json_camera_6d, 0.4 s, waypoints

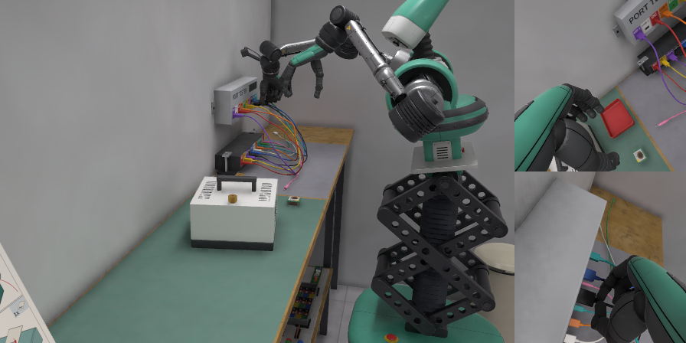R 21 -234 1915, -26 95 19, 40 -8 92, 0, tips 16 37 107, 19 51 108, 6 45 63, -10 43 56, -22 41 51. L 125 -215 1442, -1 95 30, 95 10 -29, 61, tips 15 -9 125, 21 -85 126, 4 -85 125, -12 -86 122, -27 -87 110. Base. Camera 538, 1 -95 -30
{"right": {"position": [0.021, -0.234, 1.915], "rotation": [-0.880, -0.316, 0.353, 0.395, -0.079, 0.915], "gripper": 0.000, "thumb": [0.016, 0.037, 0.107], "index": [0.019, 0.051, 0.108], "middle": [0.006, 0.045, 0.063], "ring": [-0.010, 0.043, 0.056], "little": [-0.022, 0.041, 0.051]}, "left": {"position": [0.125, -0.215, 1.442], "rotation": [0.306, -0.286, 0.908, 0.952, 0.102, -0.289], "gripper": 0.061, "thumb": [0.015, -0.009, 0.125], "index": [0.021, -0.085, 0.126], "middle": [0.004, -0.085, 0.125], "ring": [-0.012, -0.086, 0.122], "little": [-0.027, -0.087, 0.110]}, "base": [0.000, 0.000, 0.000]}

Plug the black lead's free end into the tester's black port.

{"right": {"position": [0.019, -0.235, 1.916], "rotation": [-0.890, -0.322, 0.322, 0.369, -0.096, 0.924], "gripper": 0.000, "thumb": [0.019, 0.049, 0.100], "index": [0.021, 0.042, 0.102], "middle": [0.006, 0.045, 0.063], "ring": [-0.010, 0.043, 0.056], "little": [-0.022, 0.042, 0.051]}, "left": {"position": [0.124, -0.215, 1.442], "rotation": [0.306, -0.286, 0.908, 0.952, 0.101, -0.289], "gripper": 0.061, "thumb": [0.015, -0.009, 0.125], "index": [0.021, -0.084, 0.126], "middle": [0.004, -0.084, 0.125], "ring": [-0.012, -0.086, 0.122], "little": [-0.027, -0.087, 0.109]}, "base": [0.000, 0.000, 0.000]}
